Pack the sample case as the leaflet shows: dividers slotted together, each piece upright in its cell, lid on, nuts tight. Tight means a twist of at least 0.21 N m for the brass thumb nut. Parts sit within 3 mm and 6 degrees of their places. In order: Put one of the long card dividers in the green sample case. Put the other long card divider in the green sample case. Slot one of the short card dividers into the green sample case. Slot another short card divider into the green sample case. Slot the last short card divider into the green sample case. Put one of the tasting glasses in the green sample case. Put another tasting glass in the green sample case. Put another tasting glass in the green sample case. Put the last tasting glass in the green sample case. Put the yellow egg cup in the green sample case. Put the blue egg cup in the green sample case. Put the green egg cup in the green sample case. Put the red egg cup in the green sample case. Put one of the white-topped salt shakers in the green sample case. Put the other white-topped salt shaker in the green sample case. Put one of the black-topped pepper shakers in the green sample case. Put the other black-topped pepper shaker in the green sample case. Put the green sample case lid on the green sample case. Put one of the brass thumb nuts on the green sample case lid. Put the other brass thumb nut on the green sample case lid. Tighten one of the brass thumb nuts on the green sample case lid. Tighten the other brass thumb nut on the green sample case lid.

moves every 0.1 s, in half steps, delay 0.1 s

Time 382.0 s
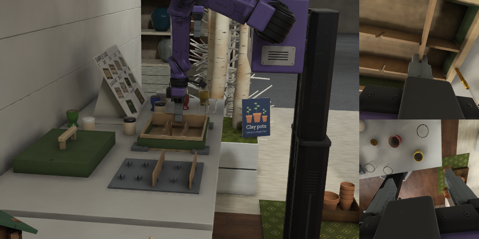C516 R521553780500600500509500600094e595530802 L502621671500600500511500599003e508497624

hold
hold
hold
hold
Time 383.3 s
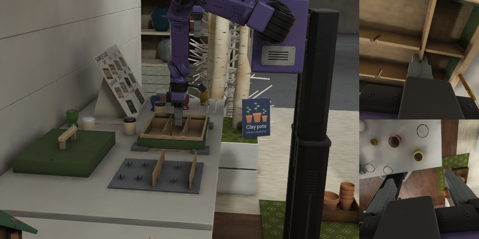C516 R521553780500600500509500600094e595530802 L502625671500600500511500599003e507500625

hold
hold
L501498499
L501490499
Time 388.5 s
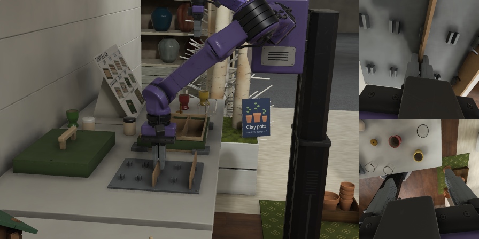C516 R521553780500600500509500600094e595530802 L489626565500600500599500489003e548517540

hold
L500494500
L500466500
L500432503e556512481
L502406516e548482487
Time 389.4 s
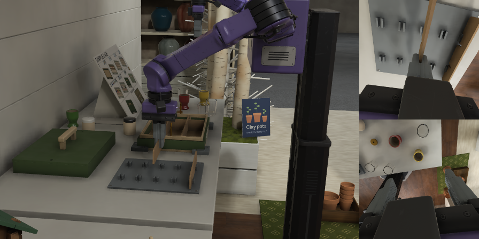C516 R521553780500600500509500600094e595530802 L489608569499600500600501490003e554509539

L512458577501452499500
L512466586501452499500
L512470592503452500500e463452539
L511472596503450500500e462454544
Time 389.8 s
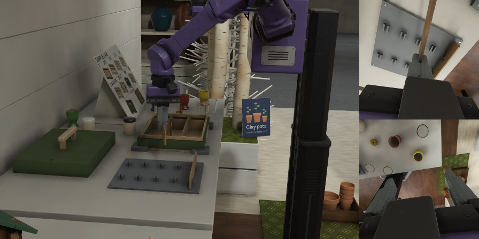C516 R521553780500600500509500600094e595530802 L490600581499600500599501517003e549495546

L511474599503450500500e460456548
L511478599503452500500e456454558
L513484597503452500500e454454564
L513490597503452500500e452456571
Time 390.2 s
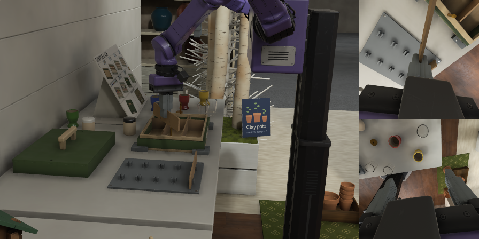C516 R521553780500600500509500600094e595530802 L492595597499600501589501545003e542487555

L513494597503452503500e451460578
L511500599503450503500e450464585
L511506599503450503500
L511512599503450500500
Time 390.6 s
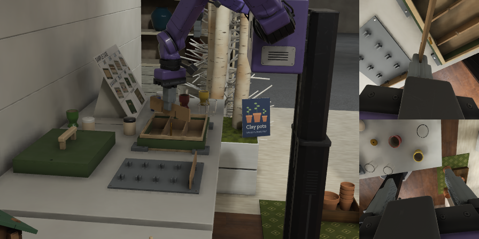C516 R521553780500600500509500600094e595530802 L494594614498600501573501568003e533479568

L511518599501452501500
L511520599501452501500e459486613
L513522597503452503500
L513522597503452503500
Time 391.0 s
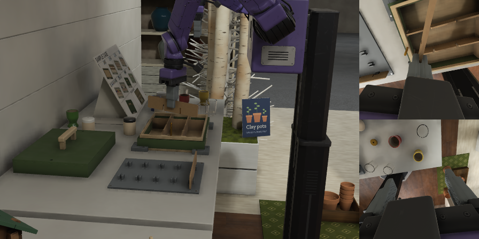C516 R521553780500600500509500600094e595530802 L496596629497600500553501585003e525475588

L511522596503452503500
L510530589501454501500
L508540576501458501500
L506556555503472500500
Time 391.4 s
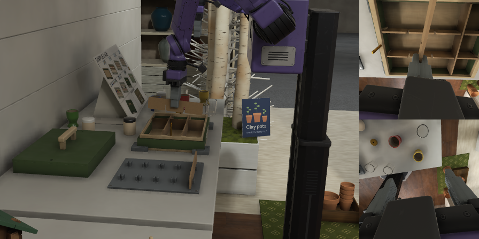C516 R521553780500600500509500600094e595530802 L499601647496600500523501597003e521474608

L502564532
L499552516
L499530504501498501500
hold
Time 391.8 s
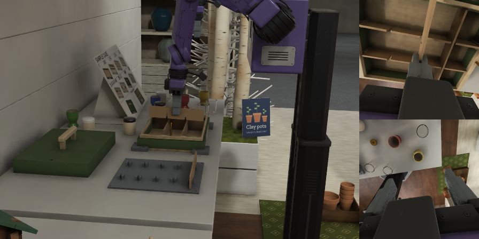C516 R521553780500600500509500600094e595530802 L500610654496600500511500599003e518480621

hold
hold
hold
L500504500
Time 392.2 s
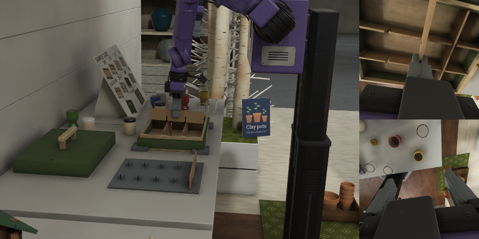C516 R521553780500600500509500600094e595530802 L500612654496600500510500599003e518481623

L500506500500502500500
L503510500e495506506
L501512499e496508507
L503512500e497506509
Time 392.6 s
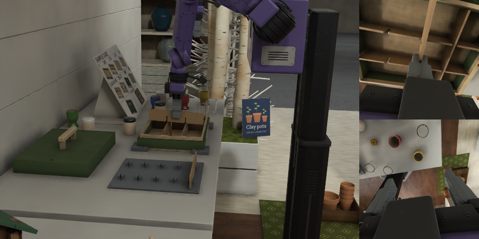C516 R521553780500600500509500600094e595530802 L500613654496600500511500599003e518481624

L504510498e499506507
L504508498e496506502
L504510498500500497500e490510496
L501514499500500494500e486516489
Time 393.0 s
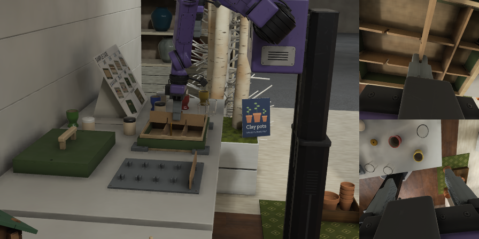C516 R521553780500600500509500600094e595530802 L500614654496600500511500599003e517482625

L500514500498500493500e481522485
L500516500500500494500
L500514500
L500514500
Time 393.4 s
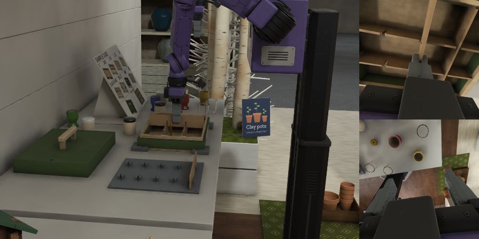C516 R521553780500600500509500600094e595530802 L500617654499600500511500599003e514485623

L500514500
L500514500
L500514500
L500514500
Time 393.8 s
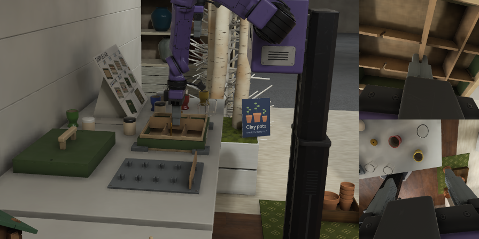C516 R521553780500600500509500600094e595530802 L500619654500600500511500599003e513487623

L500512500
hold
hold
hold
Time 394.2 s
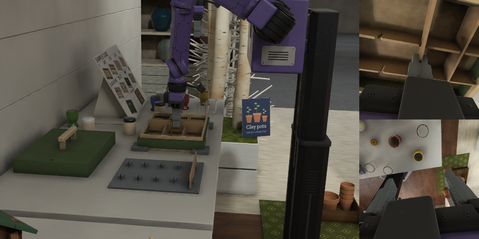C516 R521553780500600500509500600094e595530802 L500621654499600500511500599003e513489625

L500500500
L500508500
L500516500
L500520500
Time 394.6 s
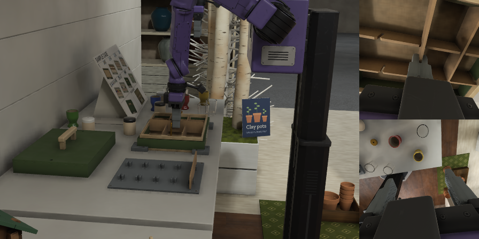C516 R521553780500600500509500600094e595530802 L500622654499600500511500599003e513489625

L500516500
L500510500
L500506500
hold
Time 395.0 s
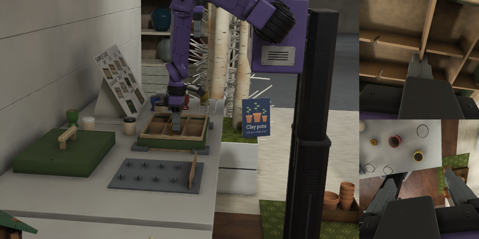C516 R521553780500600500509500600094e595530802 L500625654499600500511500599003e512491627

L500502500500500500519
hold
hold
hold
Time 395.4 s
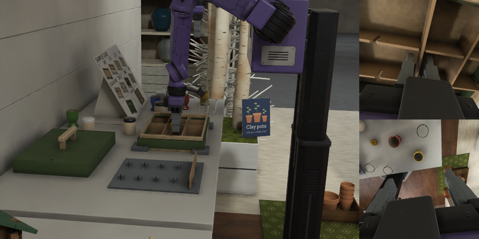C516 R521553780500600500509500600094e595530802 L500625655499600500511500599022e512492627

L501498499
L501490499
L500478500
L500460500
L500446500
L501432493
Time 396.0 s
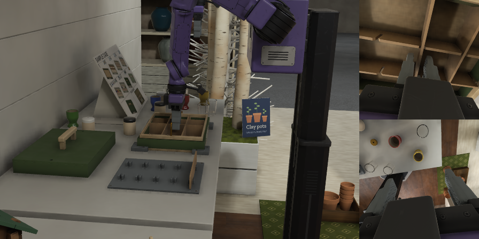C516 R521553780500600500509500600094e595530802 L500623655499600500511500599022e513489626

L504424484499504499500e521450437
L506434459499518499500
L511452433500534500500
L514468409500544500500
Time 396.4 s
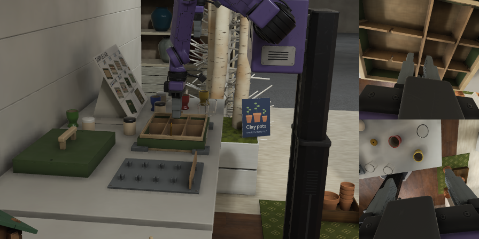C516 R521553780500600500509500600094e595530802 L500611653499600500512500599022e516481616

L517476400500548500500
L517478398499548499500e525486392
L517480398499550499500e531492386
L517480398499550499500e539496383
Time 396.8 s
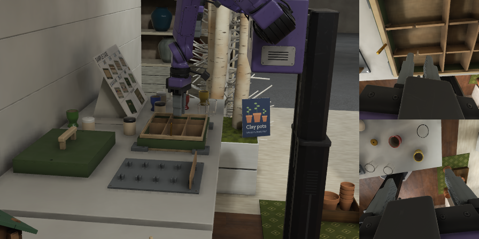C516 R521553780500600500509500600094e595530802 L502605638499600500537500593022e520476600

L518482396499550499500e548498385
L518486396497548500500e555504390
L517490398497548500500
L517498398497548500500
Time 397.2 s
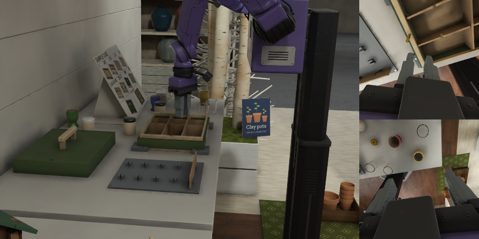C516 R521553780500600500509500600094e595530802 L506601619500600501565500576022e528475580

L517502398499550499500
L517510398499550499500
L518516396499550499500e567524426
L518522396497548500500e559520443
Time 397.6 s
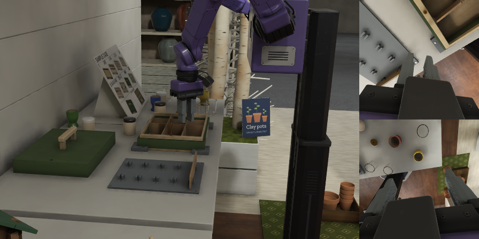C516 R521553780500600500509500600094e595530802 L508601602500600501584500554022e540478563

L518524396497548500500e546508466
L517526398497548500500e529496489
L515526396497548500500e518490498
L515526396497550500500e514494500
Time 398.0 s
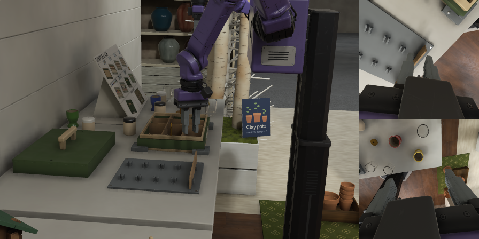C516 R521553780500600500509500600094e595530802 L511605585500600501596500528022e548481555

L517526398499548501500e513500495
L516524408500544500500e511506491
L513520422500538500500e511508488
L508512447497526500500
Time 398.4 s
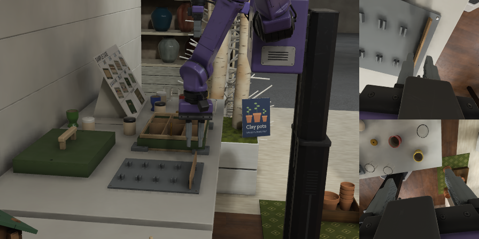C516 R521553780500600500509500600094e595530802 L514610568499600501600501500022e551481554

hold
hold
hold
hold
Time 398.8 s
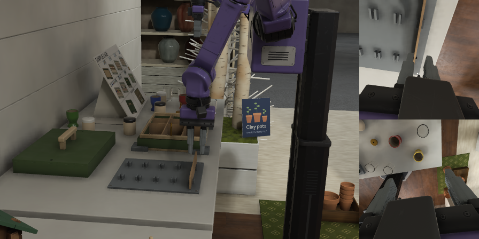C516 R521553780500600500509500600094e595530802 L515612561499600500599501489022e552481553

L494518503e475510504
L490538507501498499500e448520509
L489554509
L492556506
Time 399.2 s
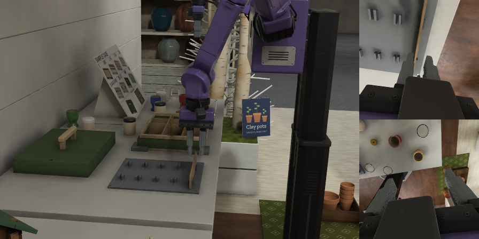C516 R521553780500600500509500600094e595530802 L515614561500600500599500489022e548483554

L496554504
L499548501
L501532501
hold
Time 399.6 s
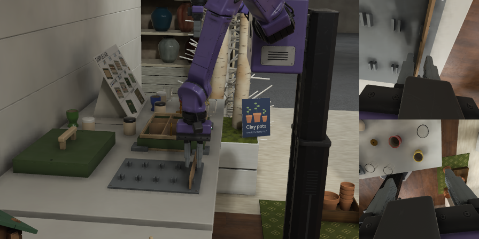C516 R521553780500600500509500600094e595530802 L514624562501600500599499489022e539489555

hold
L500500500500500500478
hold
L500500500
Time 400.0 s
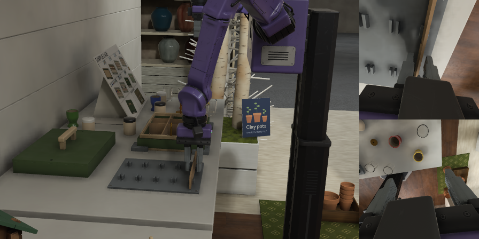C516 R521553780500600500509500600094e595530802 L514625562500600500599500489014e537490555

hold
R497504500500500500495 L500494500
R485528508 L500466500
R471556516500502500492 L500436503
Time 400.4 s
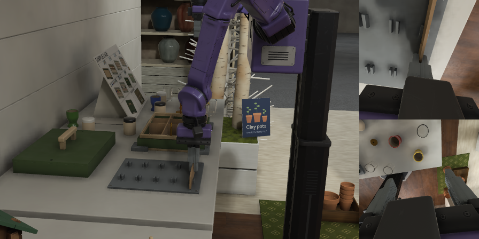C516 R521553780500600500509500600089e595530802 L514625562500600500599500489003e537490555

R458586524 L498414514500496500500
R453606527500502500493 L495412528500488500500e541430533
R453620527 L493424543500474500500e518436548
R457628525500502503500 L489440553501464499500e501446554
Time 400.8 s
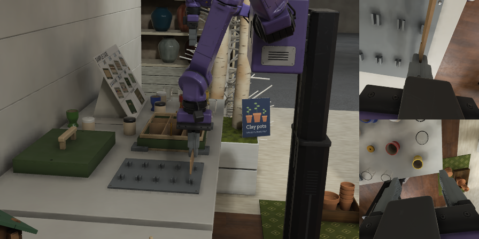C516 R516563782501600500510500600074e594530802 L513615564500600500600500491003e545481557

R464632521 L486454564501456499500e492456555
R471634516 L484460570503454500500e489462555
R478634512 L486462573503452500500e489464558
R485632510 L485462574503454500500e492466558
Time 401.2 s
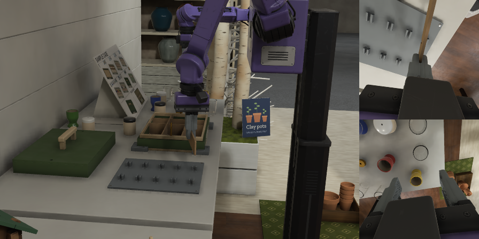C516 R509584786501600500511500599074e590530803 L511605573500600500599500512003e544472567

R490616507 L487462575503454500500e493468557
R496592504 L484464575503454500500e496470557
R499556501 L484468575501452501500e496474557
R500526500501500501500 L484472575501452501500e495478558
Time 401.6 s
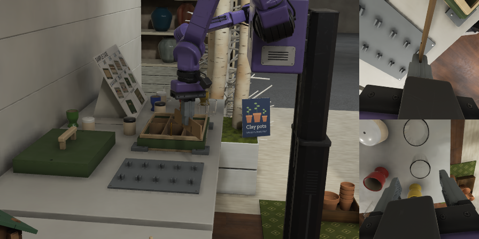C516 R506607788501600500511500599074e584527803 L508597587499600501591500542003e543466578

L485476577501454501500e493482560
L484480578503454500500e489484561
L485486580503454500500
L482490580503452500500
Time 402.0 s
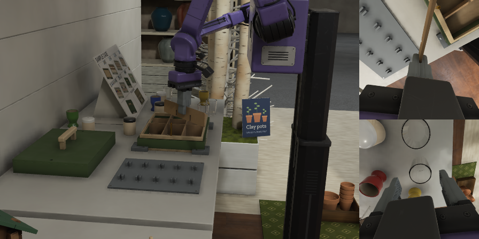C516 R506611788500600500511500599074e583527803 L506593600498600501576501566003e541462589

L484496581501452501500
L482500583501454501500
R501500499 L482502583503454503500
L482506580503454503500
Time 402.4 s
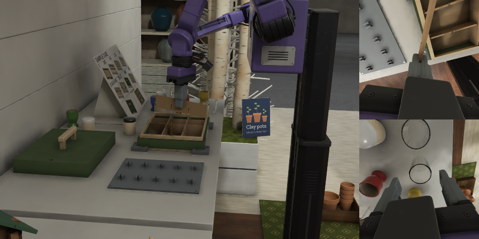C516 R506611788500600500511500599074e583527803 L503592614498600501554501584003e539461602

L484512575501454501500
R500500500 L484518570501454501500
L486528561501456501500
L487538554501460501500
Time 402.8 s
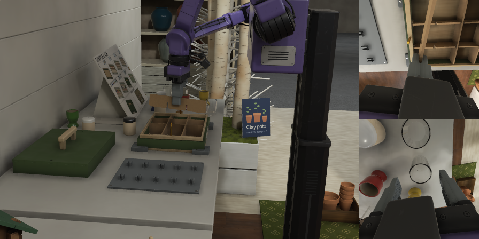C516 R506611788500600500511500599074e583527803 L501593625497600500532501595003e536463615

L490556546501472501500
L491570538
L495576526
L498572514
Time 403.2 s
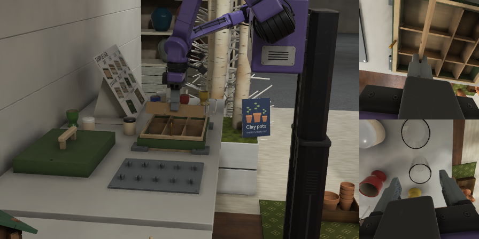C516 R506611788500600500511500599074e583527803 L498602636496600500510501599003e530469625

L499550504
hold
hold
hold
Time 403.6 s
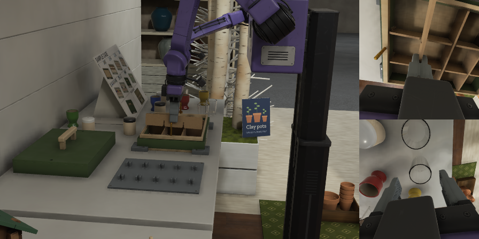C516 R506611788500600500511500599074e583527803 L498612637496600500510500599003e523476629

hold
L500500500
L500504500
L501510499500502500500
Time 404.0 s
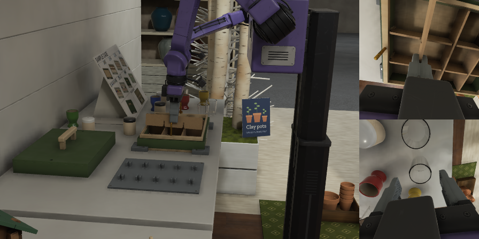C516 R506611788500600500511500599074e583527803 L498612637496600500510500599003e523476629

L501514499
L501514499
L503510500
L506508500
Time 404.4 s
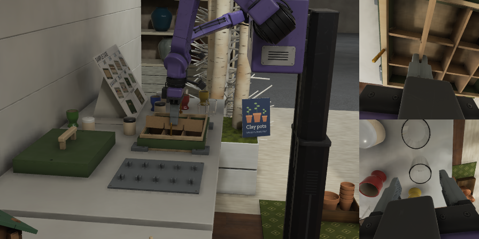C516 R506611788500600500511500599074e583527803 L498614637496600500511500599003e522478629

L506508500501500499500
L503512500501500496500
L501514499500500494500
L500516500498500493500
